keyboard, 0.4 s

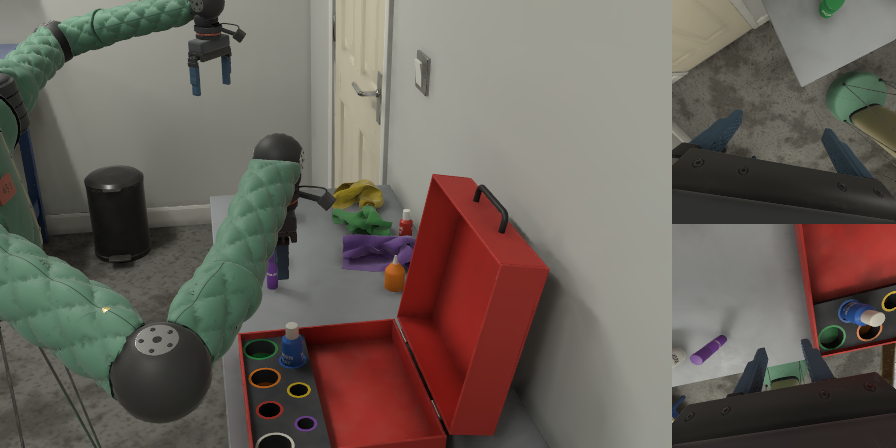R -95 686 1208, 0 100 0, 17 0 -99, 47. L -313 548 1892, 0 100 0, -51 0 -86, 110. Base. Camera 831, 0 45 90, 100 -1 0

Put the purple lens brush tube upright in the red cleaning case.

R> a15 f2 w77 x1
